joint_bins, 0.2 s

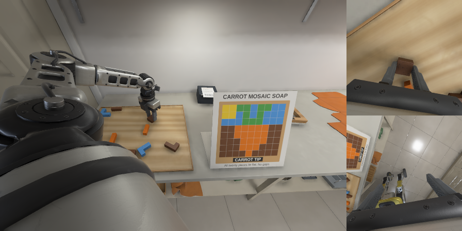R joints -17 136 40 104 -45 92 -142, 365 -255 393, 0 0 -100, 0 -100 0, 110. L joints 67 89 -91 92 -91 65 13, 339 520 33, 1 -1 -100, 16 -99 1, 38. Torso joints 477. Base. Head 49 42. Camera 95 63 497, 49 56 -67, 75 -66 0

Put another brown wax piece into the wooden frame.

128 128 128 128 128 128 128 255 129 129 130 130 128 131 128 65 128 128 128 128 128 128
